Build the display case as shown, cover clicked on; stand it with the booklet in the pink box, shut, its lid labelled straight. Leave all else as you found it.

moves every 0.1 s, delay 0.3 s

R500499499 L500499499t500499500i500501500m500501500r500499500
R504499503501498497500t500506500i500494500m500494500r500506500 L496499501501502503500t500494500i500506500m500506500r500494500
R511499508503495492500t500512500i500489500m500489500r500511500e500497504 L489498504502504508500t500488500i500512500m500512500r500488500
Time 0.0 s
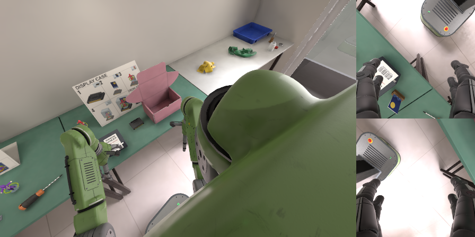C554 R513670342497600503497497600126t518426647i518574647m482574647r482426647e527635269 L423668306505600504493504400126t518574647i518426647m482426647r482574647e448622234 E453555

R520498515505492485500t500511500i500489500m500489500r500511500e500496506 L479497507503507515500t500489500i500512500m500512500r500488500
R528497522508489478500t500503501i500494502m500494502r500506502e500498506 L470495511505510522500t500491500i500511500m500511500r500489500
R531495527509486474500t500517503i500473503m500473503r500527503 L465493513506512526500t500494500i500511500m500511500r500489500
R531492529509485473500t500499499i500498499m500498499r500502499 L462490514505513528500t500495500i500511500m500511500r500489500
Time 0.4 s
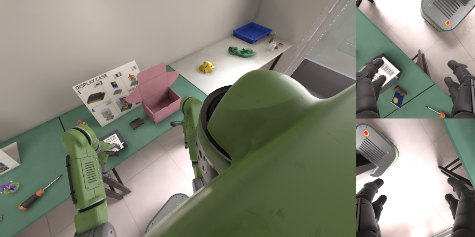C554 R518670346508599507489494599111t518437647i518564647m482564647r482436647e527635271 L417668308493600506487505401111t518563647i518437647m482437647r482563647e448623234 E453555

R528487530510485472500t500499499 L462487514505514529500t500495500i500511500m500511500r500489500
R525482531510484472500t500498498i500502498m500502498r500498498 L462485513504515529500t500493500i500511500m500511500r500489500
R522476532510484472500t500499499i500506499m500506499r500494499 L463484512502515529500t500492500i500511500m500511500r500489500
R518472533510484472500 L464482511501515529500t500491500i500511500m500511500r500489500
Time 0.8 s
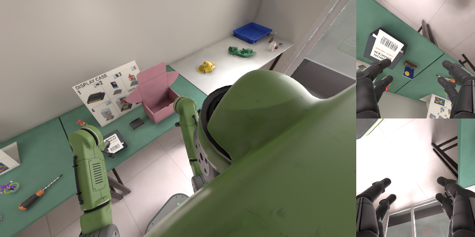C554 R531667359541588525465490593098t518440648i518554648m482554648r482445648e527636274 L400663314458589518466503406091t518556647i518449647m482449647r482551647e450626232 E453555

R513467533509483472500 L467481510500516529500t500491500i500512500m500512500r500488500
R508464532509483472500 L469481509499516528500t500491500i500512500m500512500r500488500
R503461531509483473500 L472481508497516528500t500492500i500512500m500512500r500488500
R499459530509483473500 L475482507496516528500t500490500i500513500m500513500r500487500
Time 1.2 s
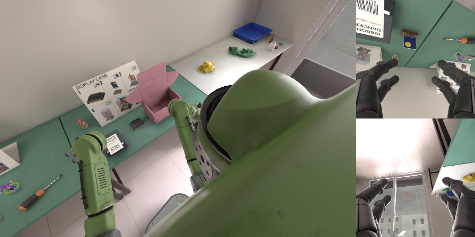C554 R540655374563561548441498581104t518440647i518560647m482560647r482440647e526638275 L384655320431566531448485416068t518546647i518462647m482462647r482538647e451630229 E453555

R495457529508483472500 L478484506494516528500t500488500i500506500m500506500r500494500
R490456527508483471500 L481487504493516528500t500488500i500506500m500506500r500494500
R486455525508484471500 L485490504492515527500t500487500
R482455522508484471500 L487492503491515527500t500495498i500511497m500511497r500489497
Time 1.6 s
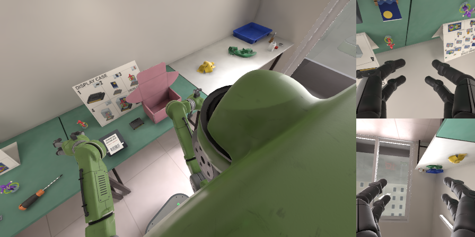C554 R539636389567528569426516565105t518439647i518560647m482560647r482440647e526639276 L372647324419538545441457432042t518534647i518476647m482476647r482524647e451634225 E453555

R479457519507484471500 L490494502490516526500t500484494i500526489m500526489r500474489
R476458516507485471500 L494497501489516526500t500497499i500503499m500503499r500497499
R473459513507485471500 L497500501489515526500t500500502i500492503m500492503r500508503
R471461510507486471500 L499503500488515525500m500486505r500514505
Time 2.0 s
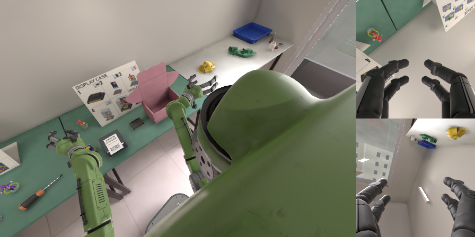C554 R531617400553494585425543550105t518439647i518560647m482560647r482440647e526640277 L366643327421514560451427453018t518521645i518487644m482487644r482513644e451637221 E453555

R469465507507486470500 L501505499488515525500
R468467504506487470500 L504507498489515525500
R467470501506487470500 L507509497489516524500i500499500
R467473497507487469500 L509511496488516524500
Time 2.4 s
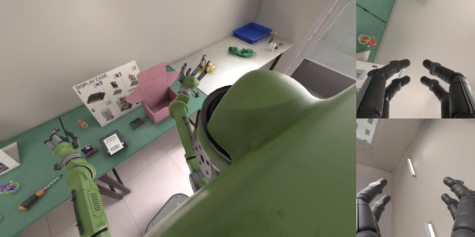C554 R518600405526468591440568542105t518439647i518560647m482560647r482440647e526640278 L366644328434500575475406478025t518521647i518480647m482480646r482520646e451639217 E453555

R466478494507488469500 L511512495489517525500
R466482491507489470500 L512512494490517525500
R466487489507489470500 L514514492491517524500
R467491487507489469500 L516514490491518524500
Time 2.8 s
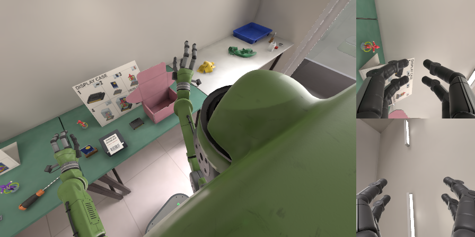C554 R502588405493455589468585541105t518439647i518560647m482560647r482440647e526641278 L371649328455494589508400497026t518521647i518479647m482479646r482521646e450644215 E453555

R468494484507489469500 L517515488492519524500
R468498481507489469500 L517514487493519524500
R470503479507489469500 L517514485493520524500
R471507478507488469500 L516513483494520524500
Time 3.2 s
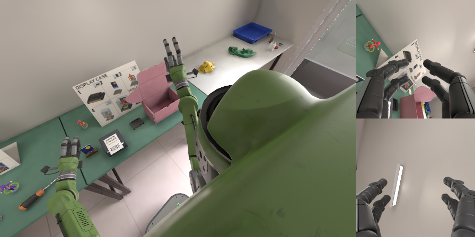C554 R487585399459457581500588547105t518439647i518560647m482560647r482440647e525645280 L378655324482496598544410504026t518521647i518479647m482479646r482521646e448645214 E453555

R474512477507488469500 L515514481495520524500
R476516477506489469500 L513512480495521524500
R478519476506489469500 L511512477495521523500
R481521476506489469500 L509512475495522523500
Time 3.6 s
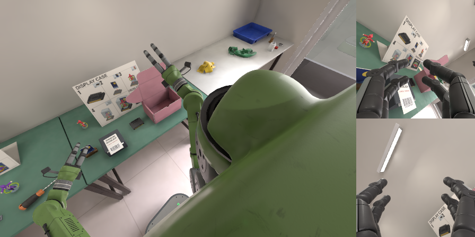C554 R473589390431474568530575559105t518439647i518560647m482560647r482440647e525645282 L386662317510504599573432495026t518521647i518479647m482479646r482521646e443644215 E453555

R485524476506489469500 L506511474495522523500
R488526476505489469500 L502510473495522523500
R491526477505489469500 L499510471495522523500
R495526478505490469500 L495508469494522522500
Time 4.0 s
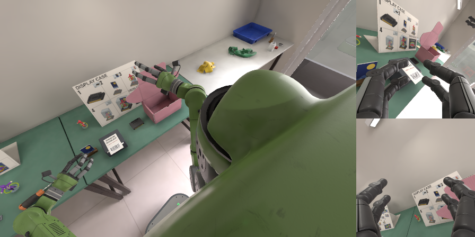C554 R465599380417503556549551571105t518439647i518560647m482560647r482440647e525643284 L391668306536520591587459474026t518521647i518479647m482479646r482521646e436642216 E453555

R498526479505490469500 L490507469494522522500
R501524481505490470500 L487506469494521521500
R502519485504492475500 L489504474494518517500
R503514489502495481500 L492502481495513513500
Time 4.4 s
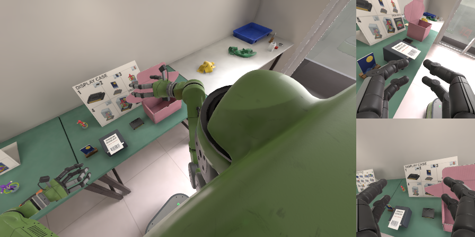C554 R462613369420541544554516583105t518439647i518560647m482560647r482440647e524641287 L388674291554545572583488446026t518521647i518479647m482479646r482521646e427639218 E453555

R502508493501497489500 L495500490497508508500
R502503497 L499499496
R501500499500499499500
R501499500
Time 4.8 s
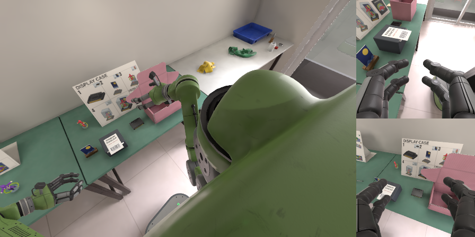C554 R463619365429556541550500586105t518439647i518560647m482560647r482440647e523640289 L385676284556557560575497434026t518521647i518479647m482479646r482521646e423635219 E453555

hold
hold
hold
R501499498 L501498499
